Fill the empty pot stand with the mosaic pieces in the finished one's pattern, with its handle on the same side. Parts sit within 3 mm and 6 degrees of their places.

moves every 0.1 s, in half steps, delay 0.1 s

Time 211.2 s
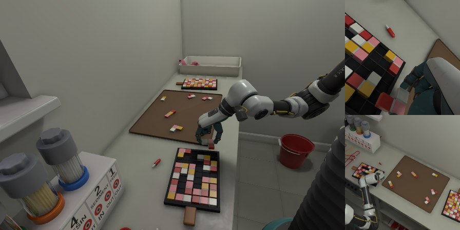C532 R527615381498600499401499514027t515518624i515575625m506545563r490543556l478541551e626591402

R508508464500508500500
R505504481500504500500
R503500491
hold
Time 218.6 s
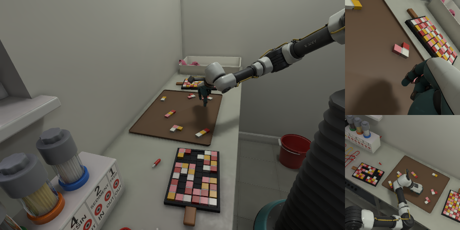C532 R533616468500600502481498598038t515510624i515584625m506543574r490540566l479539560e618564461

B475465520
B475465520
B475464521
B475465520
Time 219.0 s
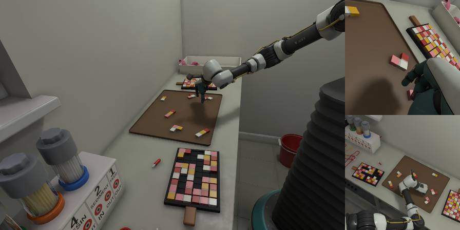C532 R530616478500600502475498597038t515510624i515584625m506543574r490540566l479539560e615564476

B475466520
B476467519
B477468518
B478470518
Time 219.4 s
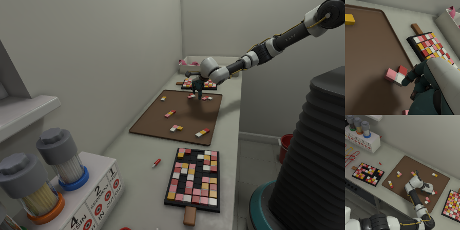C532 R527616488500600502469498595038t515510624i515584625m506543574r490540566l479539560e612564491

B479471517
B480473516
B482475514
B484477513
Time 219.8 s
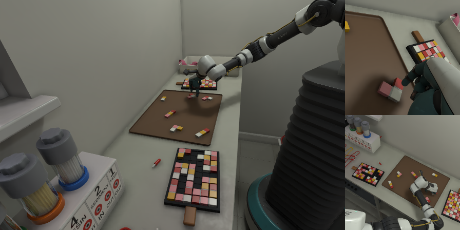C532 R524616497500600502464498593038t515510624i515584625m506543574r490540566l479539560e609564503

B486480511
B488484510
B490487508
B492489506
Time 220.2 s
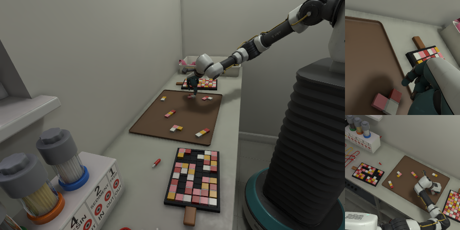C532 R522616502500600502461498592038t515510624i515584625m506543574r490540566l479539560e606564512

B494492504
B497496503
hold
R501496496
